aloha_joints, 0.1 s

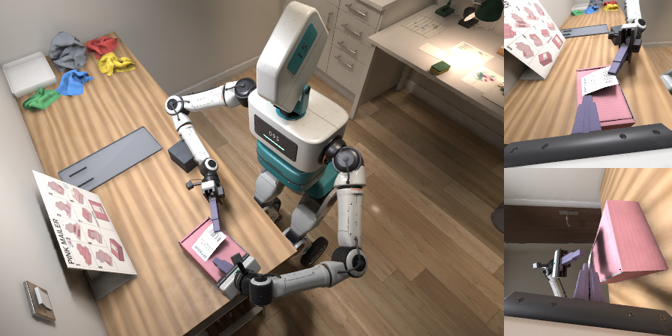R joints 68 49 -104 121 126 24 -143, 461 29 109, 54 83 -11, -18 -1 -98, 0. L joints 57 41 -42 81 -76 82 -57, 541 129 124, 4 -76 -64, -100 -5 0, 0. Torso joints 298. Base. Camera 688 494 1157, -39 -44 -81, -73 69 -3
[1.003, 0.714, -0.741, 1.421, -1.331, 1.429, -1.002, 0.00, 1.180, 0.851, -1.813, 2.120, 2.193, 0.424, -2.491, 0.00, 0.298, 0.000, 0.000, 0.000]

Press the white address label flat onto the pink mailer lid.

[1.017, 0.646, -0.777, 1.429, -1.377, 1.383, -0.949, 0.00, 1.123, 0.842, -1.796, 2.085, 2.113, 0.419, -2.450, 0.00, 0.298, 0.000, 0.000, 0.000]
